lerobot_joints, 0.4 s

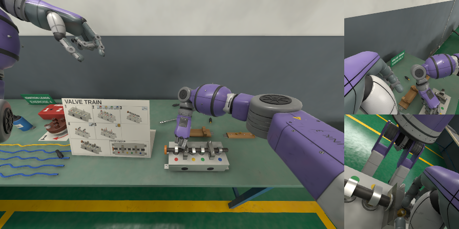R joints 91 15 -98 59 120 -96 -124, 428 -55 109, -5 2 -100, -97 24 6, 9, tips 18 30 107, 18 65 108, 6 44 74, -10 41 66. L joints 90 41 -20 73 102 -111 13, 462 224 487, -41 -49 -77, -77 64 0, 25, tips 15 -19 125, 15 -75 125, 6 -43 74, -10 -40 66. Torso joints 514. Base. Head 0 42. Camera 117 0 575, 74 0 -67, 0 -100 0
{"right_j1.pos": 91.4, "right_j2.pos": 15.1, "right_j3.pos": -98.5, "right_j4.pos": 59.0, "right_j5.pos": 120.0, "right_j6.pos": -95.8, "right_j7.pos": -124.1, "right_grip.pos": 10, "right_thumb_x.pos": 17.9, "right_thumb_y.pos": 29.7, "right_thumb_z.pos": 106.6, "right_index_x.pos": 18.0, "right_index_y.pos": 64.6, "right_index_z.pos": 108.1, "right_middle_x.pos": 6.5, "right_middle_y.pos": 43.6, "right_middle_z.pos": 74.1, "right_ring_x.pos": -10.0, "right_ring_y.pos": 40.5, "right_ring_z.pos": 66.2, "left_j1.pos": 90.3, "left_j2.pos": 40.7, "left_j3.pos": -20.0, "left_j4.pos": 72.7, "left_j5.pos": 102.3, "left_j6.pos": -110.6, "left_j7.pos": 12.9, "left_grip.pos": 26, "left_thumb_x.pos": 14.9, "left_thumb_y.pos": -19.0, "left_thumb_z.pos": 124.9, "left_index_x.pos": 14.7, "left_index_y.pos": -74.7, "left_index_z.pos": 125.5, "left_middle_x.pos": 6.4, "left_middle_y.pos": -43.3, "left_middle_z.pos": 74.4, "left_ring_x.pos": -9.9, "left_ring_y.pos": -40.2, "left_ring_z.pos": 65.8, "t1.pos": 513.6, "forward.pos": 0.0, "left.pos": 0.0, "turn_left.pos": 0.0, "pan.pos": -0.1, "tilt.pos": 42.3}

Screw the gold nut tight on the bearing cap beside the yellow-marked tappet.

{"right_j1.pos": 93.2, "right_j2.pos": 7.0, "right_j3.pos": -103.3, "right_j4.pos": 55.0, "right_j5.pos": 112.4, "right_j6.pos": -105.6, "right_j7.pos": -145.5, "right_grip.pos": 10, "right_thumb_x.pos": 17.9, "right_thumb_y.pos": 29.7, "right_thumb_z.pos": 106.6, "right_index_x.pos": 18.0, "right_index_y.pos": 64.6, "right_index_z.pos": 108.2, "right_middle_x.pos": 6.5, "right_middle_y.pos": 43.6, "right_middle_z.pos": 74.3, "right_ring_x.pos": -10.0, "right_ring_y.pos": 40.5, "right_ring_z.pos": 65.5, "left_j1.pos": 90.3, "left_j2.pos": 40.7, "left_j3.pos": -20.0, "left_j4.pos": 72.7, "left_j5.pos": 102.3, "left_j6.pos": -110.5, "left_j7.pos": 12.9, "left_grip.pos": 26, "left_thumb_x.pos": 15.0, "left_thumb_y.pos": -19.0, "left_thumb_z.pos": 124.9, "left_index_x.pos": 14.6, "left_index_y.pos": -74.5, "left_index_z.pos": 125.4, "left_middle_x.pos": 6.3, "left_middle_y.pos": -43.4, "left_middle_z.pos": 74.6, "left_ring_x.pos": -9.9, "left_ring_y.pos": -40.2, "left_ring_z.pos": 65.8, "t1.pos": 513.9, "forward.pos": 0.1, "left.pos": 0.1, "turn_left.pos": 0.0, "pan.pos": -0.1, "tilt.pos": 42.3}
